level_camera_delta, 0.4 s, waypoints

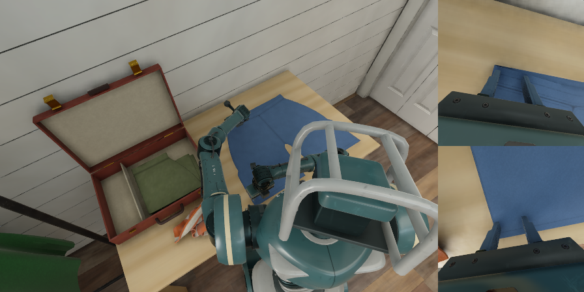R 89 992 365, 0 100 0, 87 0 49, 46. L -19 986 789, -25 86 44, 87 0 49, 46. Base. Camera 1006, -8 84 54, 100 9 0

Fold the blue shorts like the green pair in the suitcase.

R500502500500500500500 L500504500 B500500500
